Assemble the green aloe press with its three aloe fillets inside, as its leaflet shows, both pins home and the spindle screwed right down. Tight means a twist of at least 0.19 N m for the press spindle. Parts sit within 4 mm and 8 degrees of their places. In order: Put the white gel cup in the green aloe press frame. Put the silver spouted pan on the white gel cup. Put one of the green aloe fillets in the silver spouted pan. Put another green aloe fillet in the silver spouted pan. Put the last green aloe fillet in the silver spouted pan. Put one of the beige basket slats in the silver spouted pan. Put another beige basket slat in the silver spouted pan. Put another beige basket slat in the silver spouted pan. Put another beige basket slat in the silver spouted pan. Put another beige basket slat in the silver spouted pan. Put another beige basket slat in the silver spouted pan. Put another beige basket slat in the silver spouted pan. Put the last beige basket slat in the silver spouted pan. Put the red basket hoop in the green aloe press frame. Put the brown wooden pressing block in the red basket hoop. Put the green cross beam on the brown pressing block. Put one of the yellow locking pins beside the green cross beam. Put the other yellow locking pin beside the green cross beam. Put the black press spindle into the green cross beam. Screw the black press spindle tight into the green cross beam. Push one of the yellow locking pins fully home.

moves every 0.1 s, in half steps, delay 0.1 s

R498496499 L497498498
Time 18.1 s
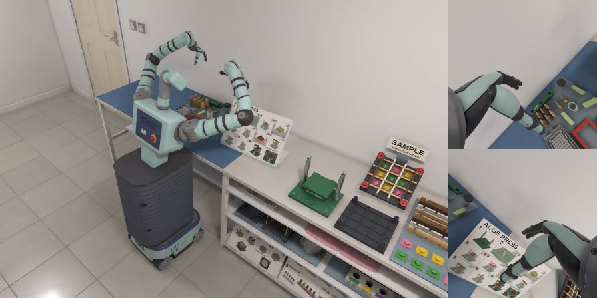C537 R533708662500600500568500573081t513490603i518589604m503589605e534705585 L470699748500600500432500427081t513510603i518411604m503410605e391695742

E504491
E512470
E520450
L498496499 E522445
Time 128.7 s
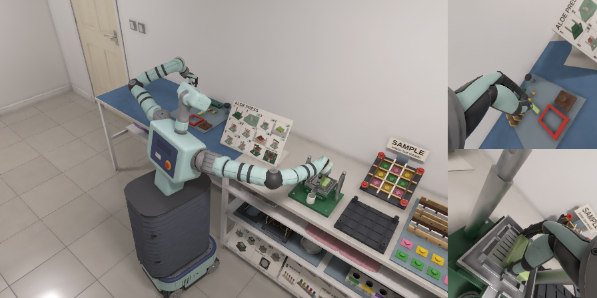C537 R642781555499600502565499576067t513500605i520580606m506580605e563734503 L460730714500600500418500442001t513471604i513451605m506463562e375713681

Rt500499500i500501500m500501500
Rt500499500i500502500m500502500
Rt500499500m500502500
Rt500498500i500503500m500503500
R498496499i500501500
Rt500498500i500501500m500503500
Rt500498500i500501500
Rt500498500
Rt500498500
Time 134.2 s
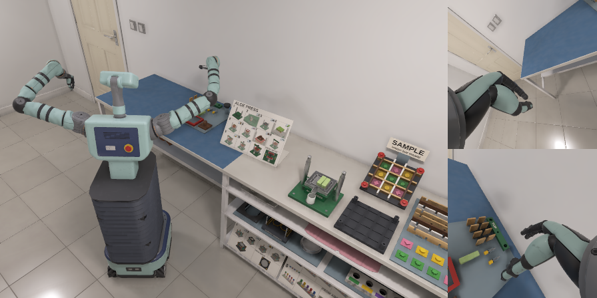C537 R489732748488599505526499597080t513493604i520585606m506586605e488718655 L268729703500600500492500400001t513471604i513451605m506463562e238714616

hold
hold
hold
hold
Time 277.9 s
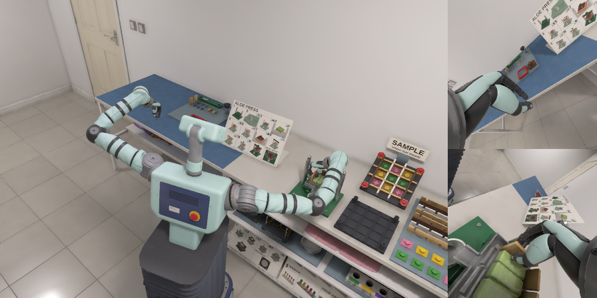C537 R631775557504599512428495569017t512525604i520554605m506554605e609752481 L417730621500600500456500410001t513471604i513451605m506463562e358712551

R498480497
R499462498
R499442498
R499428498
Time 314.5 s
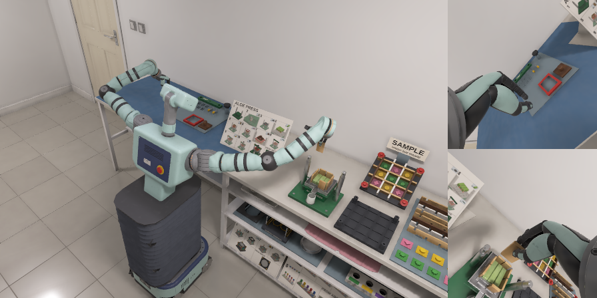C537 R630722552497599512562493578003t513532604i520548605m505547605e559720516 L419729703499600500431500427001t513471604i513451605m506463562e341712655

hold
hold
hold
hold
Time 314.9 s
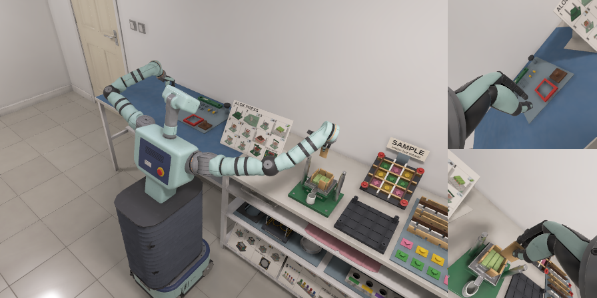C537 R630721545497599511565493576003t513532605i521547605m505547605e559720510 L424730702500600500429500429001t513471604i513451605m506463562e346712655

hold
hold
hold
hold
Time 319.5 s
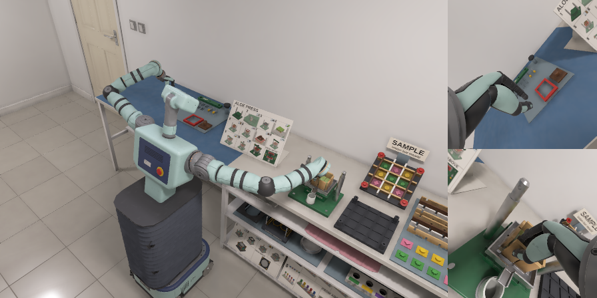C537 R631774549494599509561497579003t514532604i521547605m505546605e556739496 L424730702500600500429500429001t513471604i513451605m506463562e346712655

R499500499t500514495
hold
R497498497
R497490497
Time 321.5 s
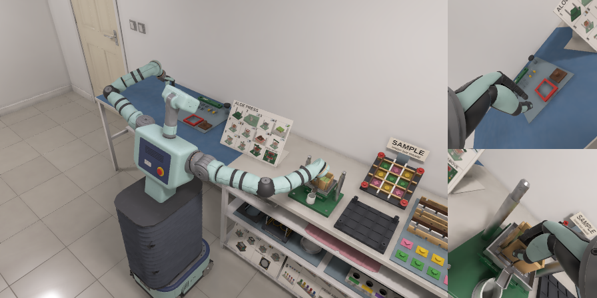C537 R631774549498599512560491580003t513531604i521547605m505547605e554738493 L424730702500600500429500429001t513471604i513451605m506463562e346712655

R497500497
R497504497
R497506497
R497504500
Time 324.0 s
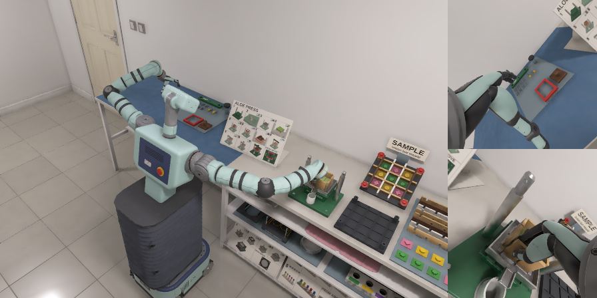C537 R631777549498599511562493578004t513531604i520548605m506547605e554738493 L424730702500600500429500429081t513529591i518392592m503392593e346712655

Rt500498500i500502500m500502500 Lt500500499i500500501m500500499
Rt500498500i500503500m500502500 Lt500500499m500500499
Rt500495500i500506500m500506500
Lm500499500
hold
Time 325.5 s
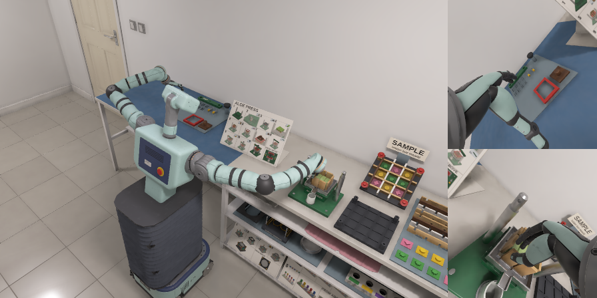C537 R627768551498600509562494578018t513524605i520554605m505554605e552730491 L430742708499600501431500428081t513528591i518393593m503392593e349713659

R414434536496498499500 L539588540503496500500
R414434533497498500500 L540586539504496501500
R414434533496496502500 L542586540504496501500
R415434534494496500500 L542588540504496501500
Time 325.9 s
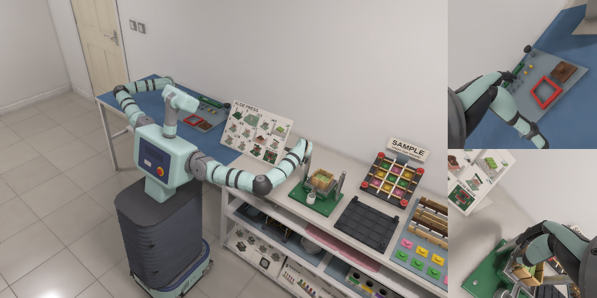C537 R610754560500600506561495579018t513524605i520554605m505554605e548729486 L440762717498600502433500426081t513528591i518393593m503392593e357718668

R414434536 L541588542504496501500
R414434536496498502500 L539588540504496501500
R414434536496496502500 L540586539503496500500
R418436534494496500500 L539582538503496500500e558546531
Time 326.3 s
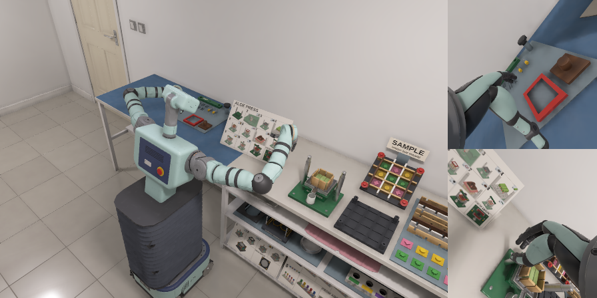C537 R592741568500600502559498581018t513524605i520554605m505554605e548725487 L449781725496600503435500424081t513528591i518393593m503392593e368727676

R436448526 L530566530504496501500
R456464517 L520542520
R475480507 L510518509
hold
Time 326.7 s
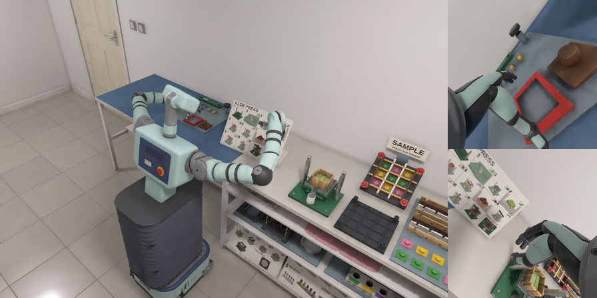C537 R579730575500600500558500582018t513524605i520554605m505554605e548717491 L456796732495600504437500423081t513528591i518393593m503392593e378736681

L499496499
hold
hold
hold
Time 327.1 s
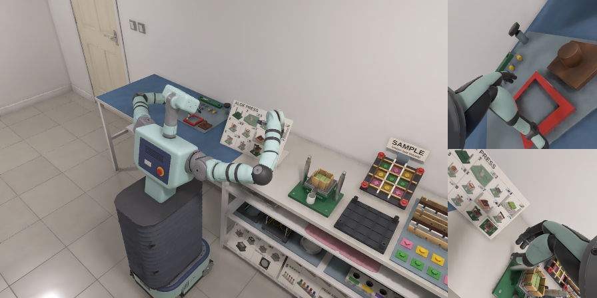C537 R578730575500600500558500582018t513524605i520554605m505554605e548717491 L457797733495600505437501423081t513528591i518393593m503392593e378736681

hold
R499496499 L497498500
hold
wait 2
L501506499
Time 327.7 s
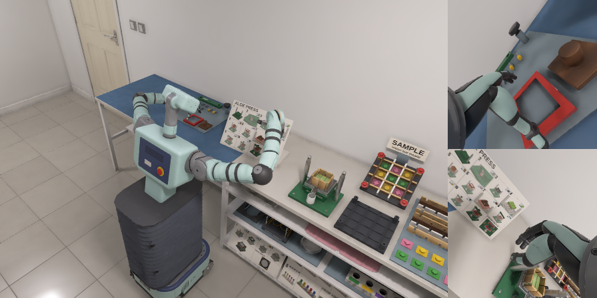C537 R578730575500600500558500582018t513524605i520554605m505554605e548717491 L456797733495600505437501423081t513528591i518393593m503392593e378736681

L501516499
L500522497
L499524499
L499520499
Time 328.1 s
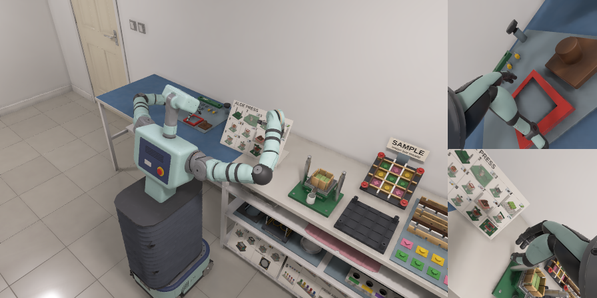C537 R578730575500600500558500582018t513524605i520554605m505554605e548717491 L457801733495600505437501423081t513528591i518393593m503392593e379738681

L497514497
L497506497
hold
hold
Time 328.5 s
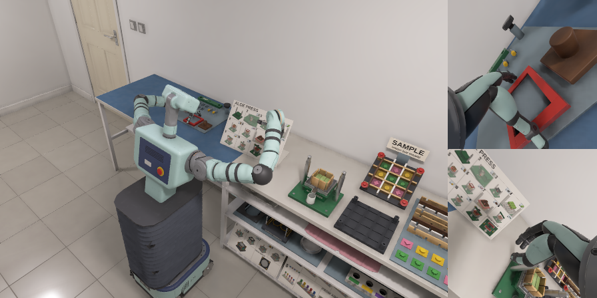C537 R578730575500600500558500582018t513524605i520554605m505554605e548717491 L457805733495600505437501423081t513528591i518393593m503392593e379740681

Lt500499502i500506504m500503503
Lt500494505i500511507m500508506
Lt500490508i500515510m500512509
Lt500490507i500513508m500513508
Lt500501500i500500499m500513506
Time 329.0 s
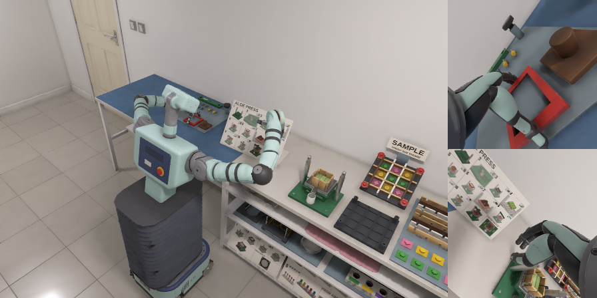C537 R578730575500600500558500582018t513524605i520554605m505554605e548717491 L457804733495600505437501423081t513525595i518400598m503399599e379740681

L499502499t500501498i500507502m500499498
Lt500497500i500508502
Lt500495502i500507502m500495496
Li500504501m500499499
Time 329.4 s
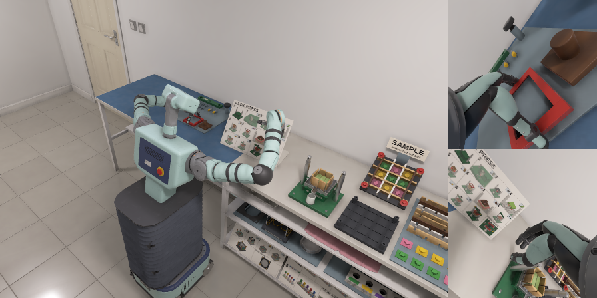C537 R578730575500600500558500582018t513524605i520554605m505554605e548717491 L457804733496600506437502423081t513526594i517403601m503403601e379740681

hold
Li500506503
Lt500498501i500508503m500501501
hold
Lt499497502i500509504m500502501
hold
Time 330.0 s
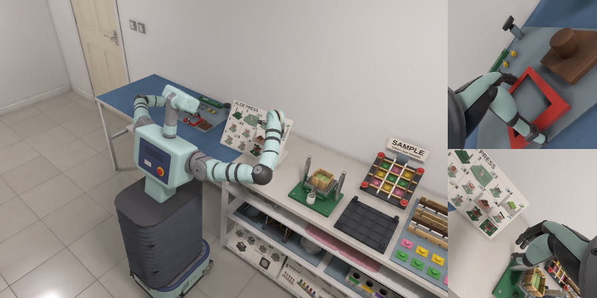C537 R578730575500600500558500582018t513524605i520554605m505554605e548717491 L457804733495600505437501423081t513522596i518402599m503402600e379740681

L499496499
L499490499
L499480499
L499470499
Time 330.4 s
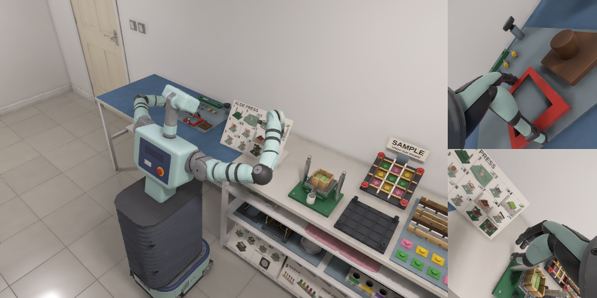C537 R578730575500600500558501582018t513524605i520554605m505554605e548717491 L457803733495600505437501423081t513521597i518402600m503402600e379739681

L499468499
L499472499
L499484499
R499498499
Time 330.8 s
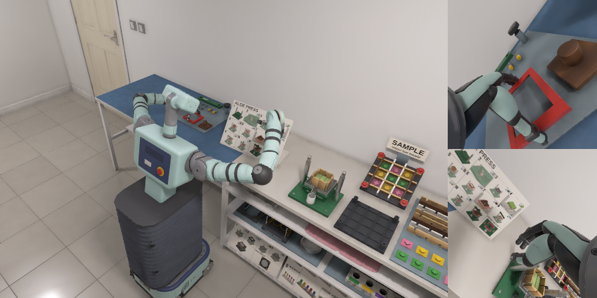C537 R578730575500600500558500582018t513524605i520554605m505554605e548717491 L457798733495600505437501423081t513521597i518402600m503403600e378737681

hold
Lt500499500m500502500
L500494497
L505480494500502500500
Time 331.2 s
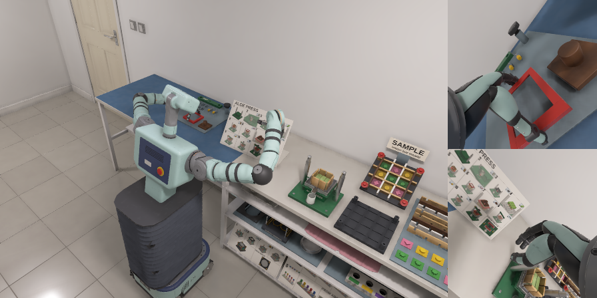C537 R578730575500600500558500582018t513524605i520554605m505554605e548717491 L457798733495600505437501423081t513521597i518402600m503403600e378737681

L514464491500504500500
L525440487500508500500
L534420483500512500500
L537410480500514500500
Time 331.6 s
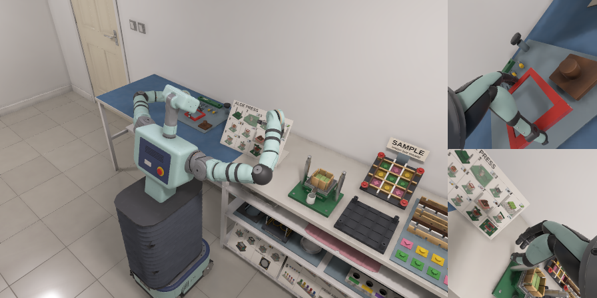C537 R578730575500600500558500582018t513524605i520554605m505554605e548717491 L461788731495600505433501426081t513521597i518403600m503403600e379734681

L538408478500514500500
L540408479500514500500e531466504
L539408481500512500500
L539408481500512500500i499507502m501502501
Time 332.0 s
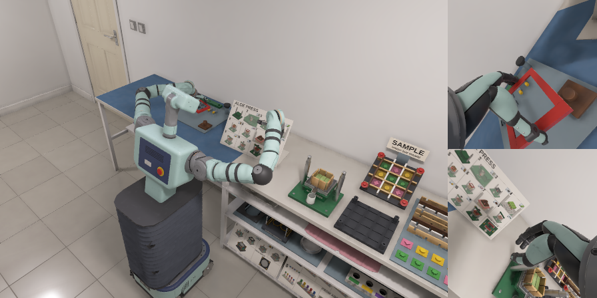C537 R578730575500600500558500582018t513524605i520554605m505554605e548717491 L470769726496600506426501433081t513521597i518403600m503403600e384727682

L540408479499514499500
L538410478500514500500t500495502i500511504m500504502
L538410478500514500500t500494503
L537410480500514500500t500502500i500496499m500499501
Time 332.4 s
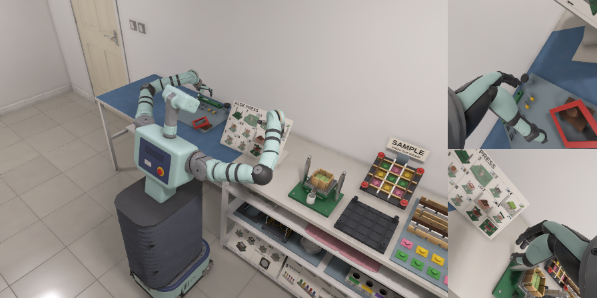C537 R578730575500600500558500582018t513524605i520554605m505554605e548717491 L479749722496600506419501441081t513518598i518412603m504406602e392721682

L536414481501512499500t500496503i500498501m500502503
L526434486501508499500t500498502
L516456491500506500500t500492504m500505502
L507476495m500504501
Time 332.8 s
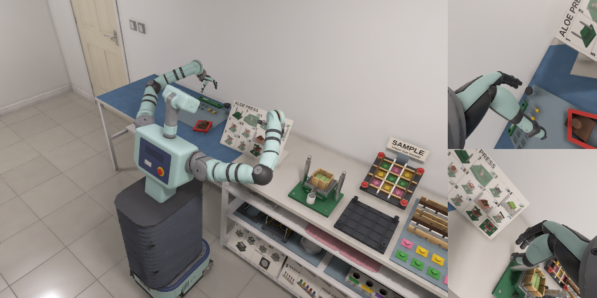C537 R578730575500600500558500582018t513524605i520554605m505554605e548717491 L486733718497600506415501448081t513515601i518411604m504408604e401715681

Lt500496501m500502500
Lt500493502i500503501m500502501
Lt500499500i500499499
Lt500496502i500502501m500502501
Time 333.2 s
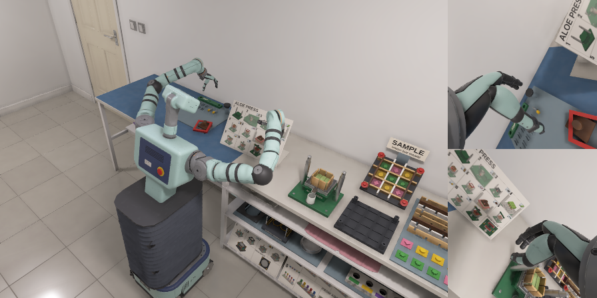C537 R578730575500600500558500582018t513524605i520554605m505554605e548717491 L487732718497600506414501449081t513508604i518413605m504411605e403714680

L497498497t500501500i500499500m500499500
Lt500501500m500499500 B500498499
Li500499500 B502492498
Lt500501500 B505483496
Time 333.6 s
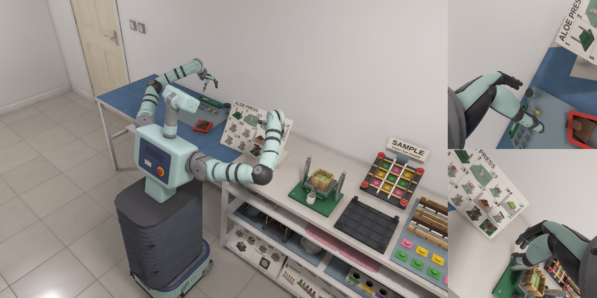C537 R578730575500600500558500581018t513524605i520554605m505554605e548717491 L487732718497600506414501449081t513509604i518412605m504411606e403714680

B507474494
B508465492
R507502492500500500500 B510458490
B512451489
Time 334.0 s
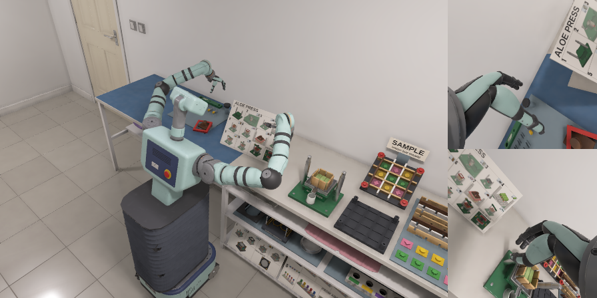C537 R591730566500600499560501580018t513524605i520554605m505554605e557717484 L503732711497600506413501451081t512509604i518412605m504411606e416714676

B514445488
B515441486
B515437485
B516434485
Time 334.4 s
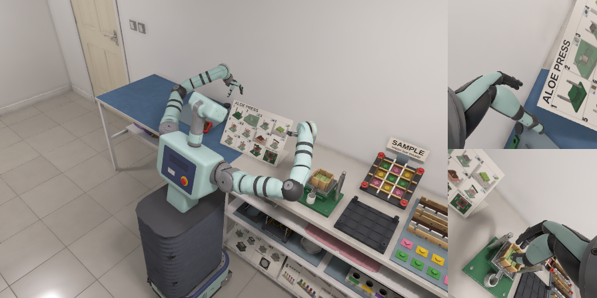C537 R614730548500600499563500578018t513524605i520554605m505554605e576717468 L532732696498600506411501454081t512509604i518412605m504411606e442714665

B516434485
B516434484
B516435485
B515438486
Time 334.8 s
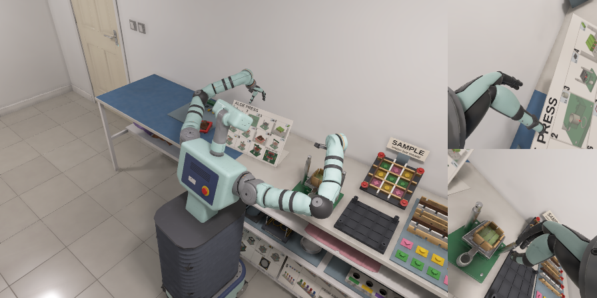C537 R641730525500600500566500575018t513524605i520554605m505554605e599717448 L566732677498600506409501458081t512509604i518412605m504411606e474714651

B514443486
B513448487
B511454489
B510460491
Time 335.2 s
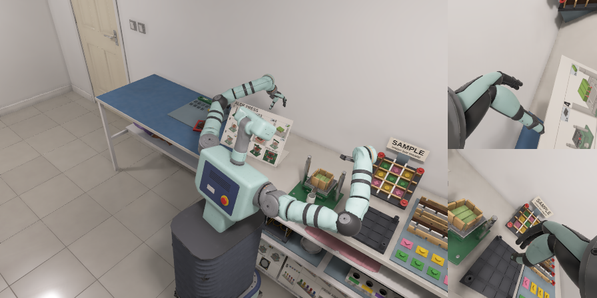C537 R663730505500600500569500572018t513524605i520554605m505554605e618717429 L594732660498600507407500462081t512509604i518412605m504411606e501714637

B508468493
B506477495
B503487497
hold
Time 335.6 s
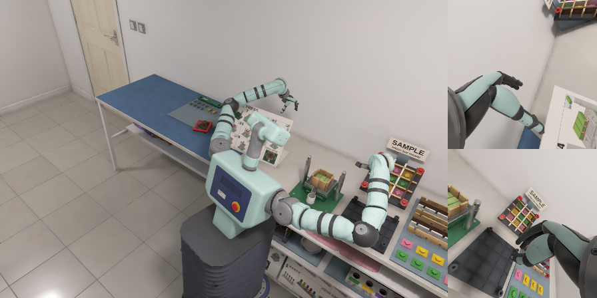C537 R674730495500600500571500571018t513524605i520554605m505554605e628717418 L608732651498600507407500464081t512509604i518412605m504411606e517714629

hold
hold
hold
hold
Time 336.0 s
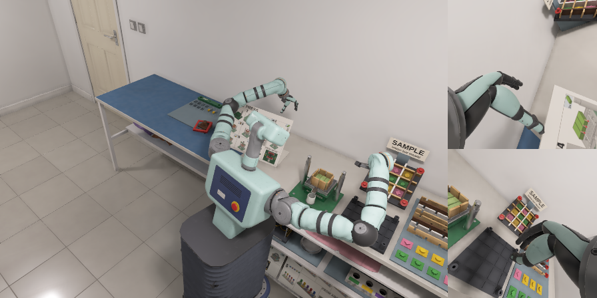C537 R673729495500600499571500571018t513524605i520554605m505554605e629717417 L607732651498600506407501464081t512509604i518412605m504411606e518714628

hold
hold
hold
L506500483500504500500
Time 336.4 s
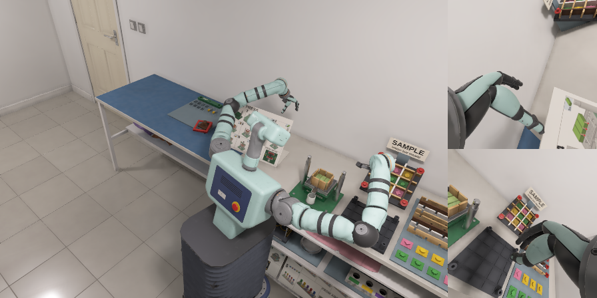C537 R673730495500600500571500571018t513524605i520554605m505554605e629717417 L607732651498600507407501464081t512509604i518412605m504411606e518714628

L521502459500508500500
L537504434500512500500
L548506412500516500500
L552506405500518500500
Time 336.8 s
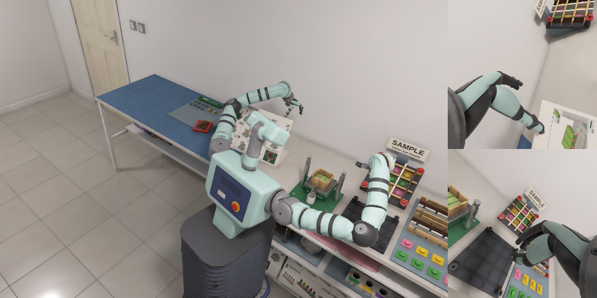C537 R673730495500600499571500571018t513524605i520554605m505554605e629717417 L613733640498600507404500471081t512509604i518412605m504411606e521714628

L553506404500520500500
L552506405498520499500
L551506404498520499500
L551506404498518499500
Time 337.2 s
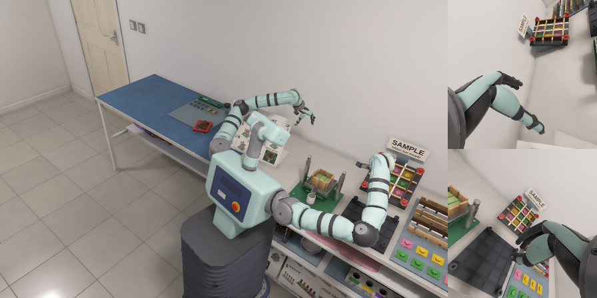C537 R673730495500600499571500571018t513524605i520554605m505554605e629717417 L625735619499600507401500485081t513509604i518412605m504411606e531714624

L552506405499518497500
L552508405501520498500
L549510403500522500500
L543516404498524499500e555504461
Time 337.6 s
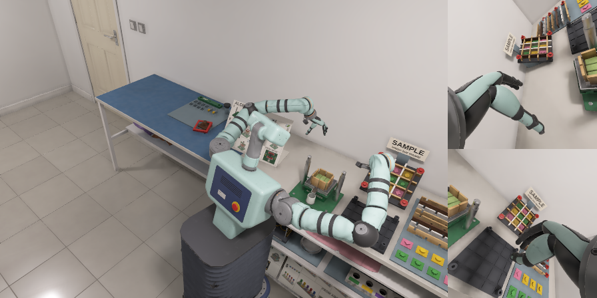C537 R673730495500600499571500571018t513524605i520554605m505554605e629717417 L637737597500600507400500500081t513509604i518412605m504411606e544714617

L536522405499528497500e547514466
L526530406499534497500
L516538411498536499500
L505542421498538499500
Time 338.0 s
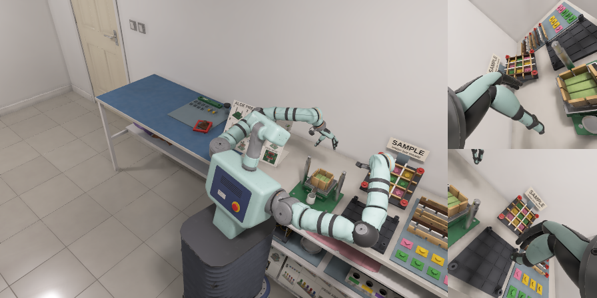C537 R673730495500600499571500571018t513524605i520554605m505554605e629717417 L645744576502600507403501523081t513509604i518412605m504411606e555717609

L495544429500538500500
L488546436500538500500
L487546442498538499500
L487546454498534499500
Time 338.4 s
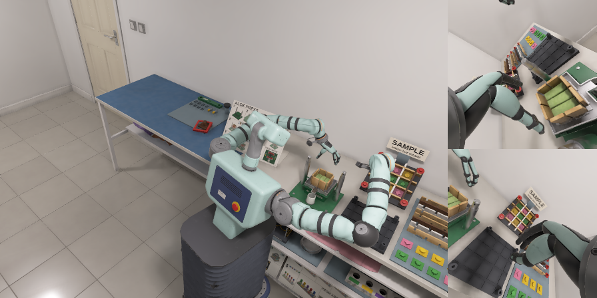C537 R673730495500600500571500571018t513524605i520554605m505554605e629717417 L644754560504600506413500550081t513509604i518412605m504411606e560725606

L487546468498526499500
L488548481500514500500
L494542491
L495524497
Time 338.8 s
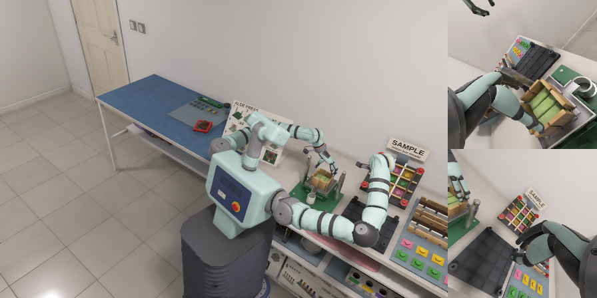C537 R673730495500600500571500571018t513524605i520554605m505554605e629717417 L642765554505600505422501563081t513509604i518412605m504411606e561734606

hold
hold
hold
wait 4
L496476502t500506497i500494497m500495497
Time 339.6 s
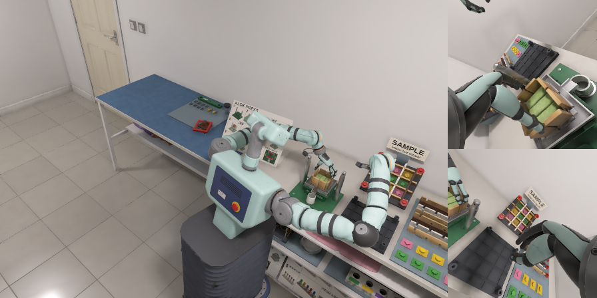C537 R673730495500600500571500571018t513524605i520554605m505554605e629717417 L642767554505600505422501563081t513509604i518412605m504411606e561736606

L496458507t500511494i500487493m500489494
L497454536500492500500t502515491i500485491m500486491
L496456566500482500500t501514491i500485490m500486491
L490462588500480500500i500488491m500491493
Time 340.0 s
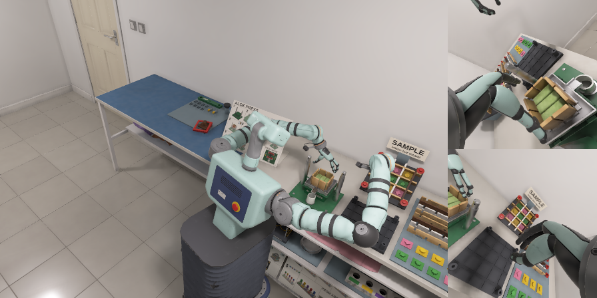C537 R673730495500600500571500571018t513524605i520554605m505554605e629717417 L642760559505600505420501559081t513522597i517402600m504400599e560732607

L481468599500480500500i500492493m500495496
L472472593500478500500t498502498i501493493
L470474582500472500500t499501499i501495495
L466472580500466500500
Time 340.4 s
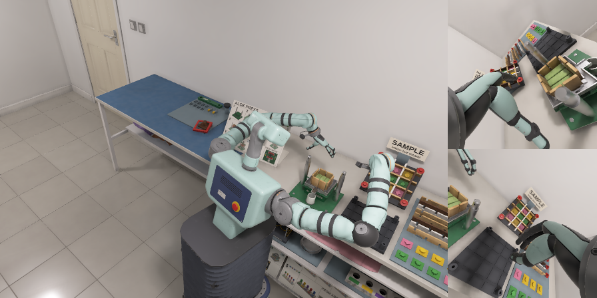C537 R673730495500600499571500571018t513524605i520554605m505554605e629717417 L638754580504600505411501545081t513528592i518393594m504393593e552728615

L461470584500464500500i500501499
L455470590502466501500
L453468593502468501500
L452468595500470500500
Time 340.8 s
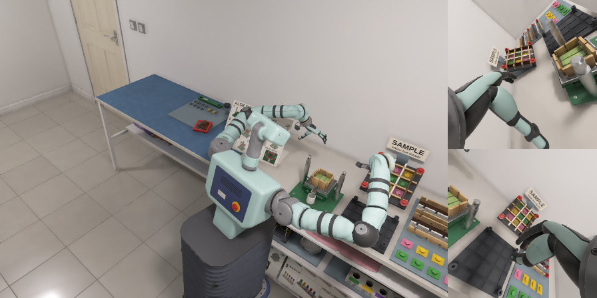C537 R673730495500600500571500571018t513524605i520554605m505554605e629717417 L630748599502600507402501520081t512529592i518393592m504393593e540724622

L452468595500470500500e449478517
L453466593500470500500
L453466593502470501500
L452468595502470501500
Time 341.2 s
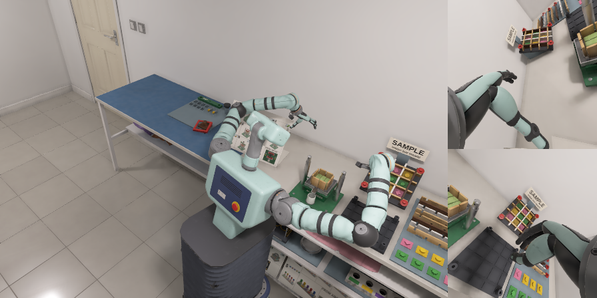C537 R673730495500600500571500571018t513524605i520554605m505554605e629717417 L621741621501600506400501497081t512529592i518393592m504393593e528719627

L452468595500468500500
L453468593500468500500
L455468590502470501500
L464474572502478501500
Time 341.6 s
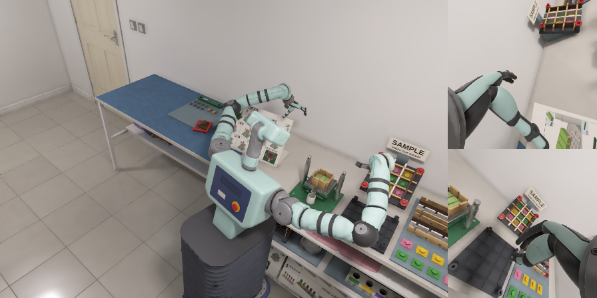C537 R673730495500600500571500571018t513524605i520554605m505554605e629717417 L612734642499600506404501473081t512529592i518393592m504393593e521716628

L475482548502484501500
L485490524
hold
hold
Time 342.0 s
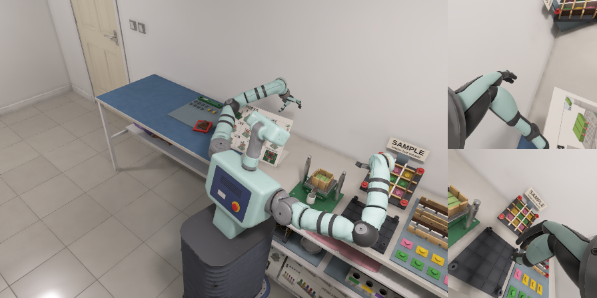C537 R673730495500600500571500571018t513524605i520554605m505554605e629717417 L607732651498600506407500464081t512529592i518393592m504393593e519715628

hold
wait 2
L499498497
hold
hold
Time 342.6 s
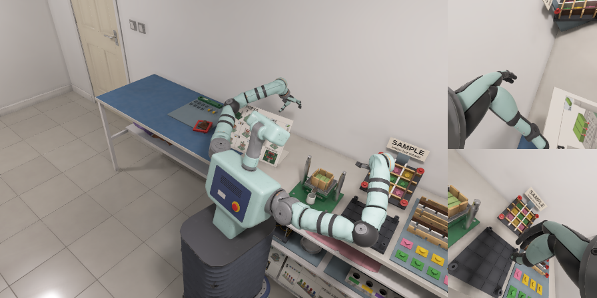C537 R673730495500600499571500571018t513524605i520554605m505554605e629717417 L608732651498600507407501464081t512529592i518393592m504393593e519715628

hold
B500502500
B498508502
B496517504
B493526506
